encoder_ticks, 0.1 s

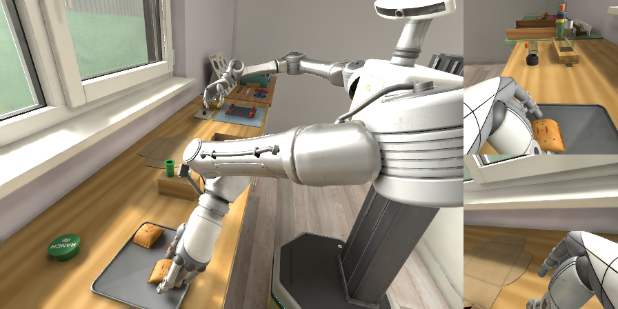R joints 64 71 -71 82 -54 40 -162, 684 -225 128, -20 68 -71, 98 10 -18, 23, tips 14 24 134, 16 78 136, 7 47 80, -11 44 71. L joints 73 87 -92 107 -132 81 -15, 560 549 27, 52 12 -85, 26 -96 3, 35, tips 13 -16 134, 17 -86 135, 7 -47 80, -11 -44 71. Torso joints 644. Base. Camera 400 825 468, 15 -86 -48, -98 -21 7
2781,2852,1235,2980,1438,2504,201,23,14,24,134,16,78,136,7,47,80,-11,44,71,2876,3040,996,3269,545,2966,1878,35,13,-16,134,17,-86,135,7,-47,80,-11,-44,71,644,0,0,2048

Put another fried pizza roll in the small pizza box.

2781,2852,1235,2980,1438,2504,202,22,15,24,134,16,78,136,6,47,80,-11,44,72,2874,3039,996,3268,544,2965,1879,32,14,-19,134,16,-83,135,7,-47,80,-11,-44,71,643,0,0,2048
